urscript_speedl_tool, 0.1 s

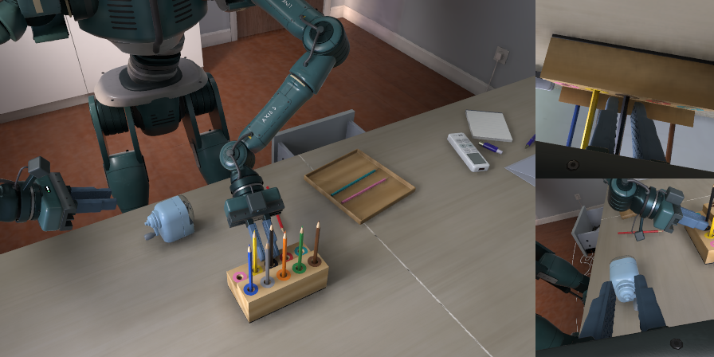R -300 589 630, 76 42 50, 54 1 -84, 22. L 2 697 592, 31 49 -81, 94 -1 35, 16. Base. Camera 762, 0 65 76, 100 0 0

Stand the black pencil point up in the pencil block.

speedl(in_tool([0.000, 0.000, 0.000, 0.00, 0.00, 0.00]), a=5) # right
rq_move(204) # right
speedl(in_tool([0.000, 0.000, 0.000, 0.00, 0.00, 0.00]), a=5) # left
rq_move(218) # left
set_base([0.000, 0.000, 0.00])
